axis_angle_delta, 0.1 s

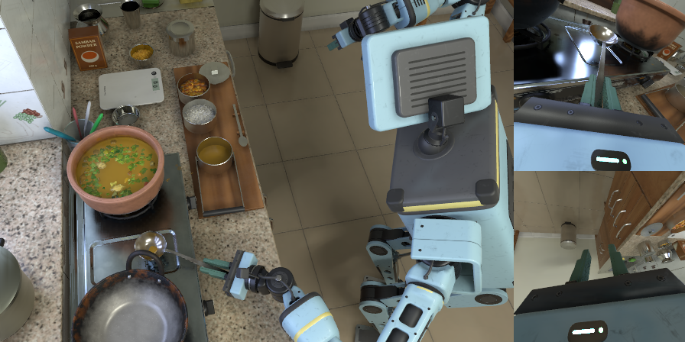R 431 -425 1053, 45 -36 -82, 64 77 0, 33. L 623 354 920, 97 -10 -24, -7 -99 11, 14. Base. Camera 395 866 2157, 12 -56 -82, -97 -25 3

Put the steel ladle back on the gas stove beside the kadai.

right position: 0.0 0.0 0.0
left position: -0.5 0.2 -1.5; rotation: -0.72 0.50 -0.48 0.8; gripper: 0.0
base: 0.0 0.0 0.0
